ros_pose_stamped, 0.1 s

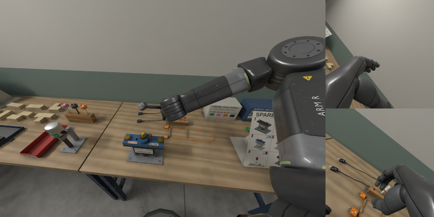R 482 -138 1052, 25 1 -97, 93 -28 24, 26, tips 15 26 124, 24 68 125, 6 67 125, -10 40 66, -21 39 59. L 332 184 1447, 70 -70 -8, -70 -68 -19, 96, tips 15 12 123, 21 -106 124, 4 -106 125, -13 -107 122, -28 -104 102. Base. Head -15 38. Camera 83 -22 1429, 75 -20 -63, -26 -97 1
right_pose: {position: {x: 0.4823, y: -0.1382, z: 1.0524}, orientation: {x: 0.793, y: 0.596, z: 0.104, w: 0.075}}
right_gripper: {position: 0.0262}
right_thumb: {thumb_x: 0.0150, thumb_y: 0.0263, thumb_z: 0.1240}
right_index: {index_x: 0.0239, index_y: 0.0676, index_z: 0.1249}
right_middle: {middle_x: 0.0064, middle_y: 0.0674, middle_z: 0.1254}
right_ring: {ring_x: -0.0096, ring_y: 0.0400, ring_z: 0.0659}
right_little: {little_x: -0.0210, little_y: 0.0387, little_z: 0.0592}
left_pose: {position: {x: 0.3323, y: 0.1842, z: 1.4474}, orientation: {x: 0.649, y: -0.347, z: 0.648, w: 0.197}}
left_gripper: {position: 0.0960}
left_thumb: {thumb_x: 0.0151, thumb_y: 0.0120, thumb_z: 0.1231}
left_index: {index_x: 0.0211, index_y: -0.1056, index_z: 0.1242}
left_middle: {middle_x: 0.0040, middle_y: -0.1062, middle_z: 0.1253}
left_ring: {ring_x: -0.0125, ring_y: -0.1069, ring_z: 0.1215}
left_little: {little_x: -0.0281, little_y: -0.1044, little_z: 0.1022}
base: {forward: 0.0000, left: 0.0000, turn_left: 0.000}
head: {pan: -0.262, tilt: 0.662}

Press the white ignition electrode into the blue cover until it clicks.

right_pose: {position: {x: 0.5142, y: -0.1777, z: 1.0361}, orientation: {x: 0.784, y: 0.604, z: 0.120, w: 0.078}}
right_gripper: {position: 0.0263}
right_thumb: {thumb_x: 0.0151, thumb_y: 0.0261, thumb_z: 0.1241}
right_middle: {middle_x: 0.0065, middle_y: 0.0679, middle_z: 0.1255}
right_ring: {ring_x: -0.0097, ring_y: 0.0399, ring_z: 0.0663}
right_little: {little_x: -0.0207, little_y: 0.0387, little_z: 0.0593}
left_pose: {position: {x: 0.3325, y: 0.1846, z: 1.4474}, orientation: {x: 0.649, y: -0.346, z: 0.648, w: 0.197}}
base: {forward: 0.0000, left: 0.0001, turn_left: 0.000}
